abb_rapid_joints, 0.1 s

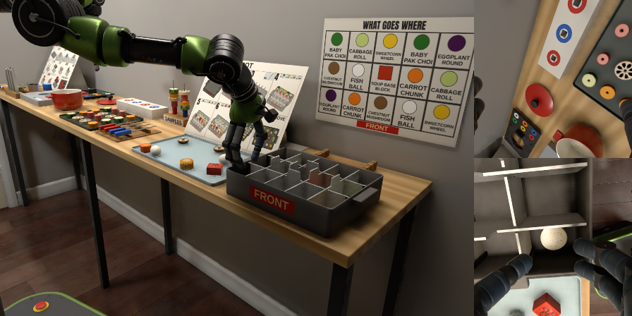R joints 65 -2 87 34 -61 120, 302 -569 88, 0 0 -100, -96 27 0, 39, tips 0 -29 146, 12 28 147, -12 28 147. L joints 5 30 70 -4 -108 -1, 706 293 252, 53 10 -84, -84 -5 -54, 126, tips 0 75 145, 12 -74 147, -12 -74 147. Torso joints 816. Base. Camera -384 -908 369, 83 44 -35, 47 -88 1
T_ROB_R: MoveAbsJ [65.1,-2.2,86.7,34.2,-60.6,119.5], vmax, fine, tool0;
T_ROB_R: g_MoveTo 39.3;
T_ROB_R: Set_thumb [0.0,-28.7,145.6];
T_ROB_R: Set_index [11.5,27.8,146.8];
T_ROB_R: Set_middle [-11.5,27.5,146.6];
T_ROB_L: MoveAbsJ [5.5,30.4,70.0,-3.5,-107.7,-0.8], vmax, fine, tool0;
T_ROB_L: g_MoveTo 126.1;
T_ROB_L: Set_thumb [0.0,75.2,145.4];
T_ROB_L: Set_index [11.5,-74.1,146.5];
T_ROB_L: Set_middle [-11.5,-74.1,146.5];
Set_torso [816.2];
Set_base [0.0,0.0,0.0];

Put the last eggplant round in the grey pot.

T_ROB_R: MoveAbsJ [65.1,-2.8,91.1,33.1,-63.8,121.9], vmax, fine, tool0;
T_ROB_R: g_MoveTo 39.6;
T_ROB_R: Set_thumb [0.0,-28.1,145.6];
T_ROB_R: Set_index [11.5,27.5,146.8];
T_ROB_R: Set_middle [-11.5,28.0,146.5];
Set_base [0.1,-0.1,0.0];
